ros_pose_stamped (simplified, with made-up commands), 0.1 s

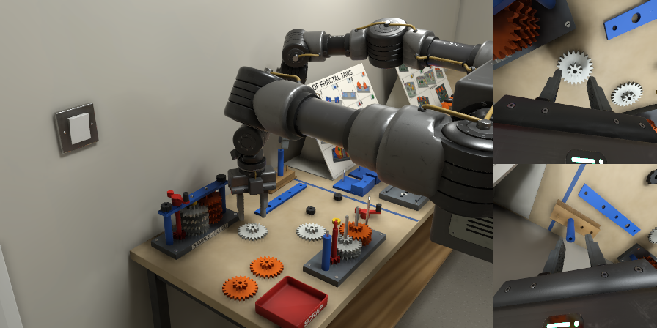R 704 -220 936, 8 9 -99, -72 70 0, 36. L 600 56 857, 0 0 -100, -60 -80 0, 45. Base. Camera -69 867 1487, 58 -69 -42, -77 -64 -2
right_pose: {position: {x: 0.7044, y: -0.2195, z: 0.9359}, orientation: {x: -0.388, y: 0.920, z: 0.025, w: 0.055}}
right_gripper: {position: 0.0362}
left_pose: {position: {x: 0.6002, y: 0.0555, z: 0.8570}, orientation: {x: -0.949, y: 0.316, z: -0.001, w: 0.000}}
left_gripper: {position: 0.0452}
base: {forward: 0.0000, left: 0.0000, turn_left: 0.000}

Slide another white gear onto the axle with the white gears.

right_pose: {position: {x: 0.7126, y: -0.2239, z: 0.9356}, orientation: {x: -0.344, y: 0.937, z: 0.022, w: 0.060}}
right_gripper: {position: 0.0312}
left_pose: {position: {x: 0.6000, y: 0.0555, z: 0.8572}, orientation: {x: -0.949, y: 0.316, z: -0.001, w: 0.000}}
